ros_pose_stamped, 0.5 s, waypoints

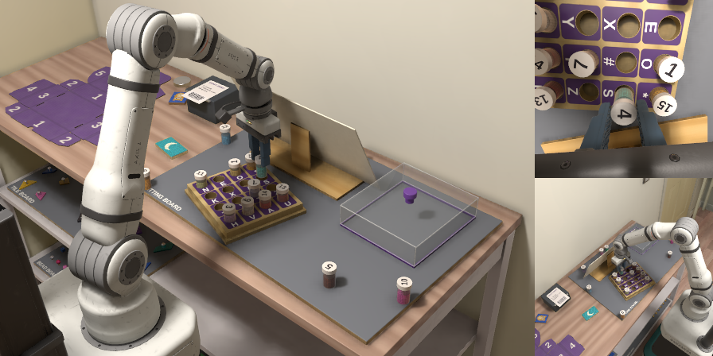R 540 80 96, 0 0 -100, 17 99 0, 28. Base. Camera -397 -885 996, 57 58 -58, 68 -73 -5
pose: {position: {x: 0.5396, y: 0.0798, z: 0.0958}, orientation: {x: -0.083, y: -0.997, z: 0.001, w: 0.001}}
gripper: {position: 0.0277}
base: {forward: 0.0000, left: 0.0000, turn_left: 0.000}

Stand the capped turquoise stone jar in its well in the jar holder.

pose: {position: {x: 0.5387, y: 0.0802, z: 0.0734}, orientation: {x: -0.079, y: -0.997, z: -0.001, w: 0.000}}
gripper: {position: 0.0236}
base: {forward: -0.0001, left: 0.0000, turn_left: 0.000}
